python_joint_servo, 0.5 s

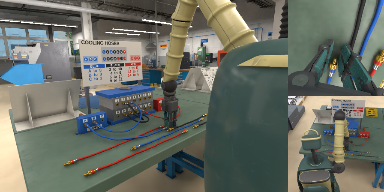R joints 152 4 -19 132 9 -20 83, 518 -379 19, -1 -4 -100, -94 34 0, 22. Torso joints 549. Base. Camera 73 458 391, 59 -78 -21, -80 -59 -3
arm.servo_j([2.650, 0.071, -0.324, 2.304, 0.152, -0.354, 1.457])
arm.gripper.move(0.022)
torso.move(0.549)
base.move(0.000, 0.000, 0.000)

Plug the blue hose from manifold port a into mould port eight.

arm.servo_j([2.637, 0.016, -0.250, 2.296, 0.203, -0.361, 1.502])
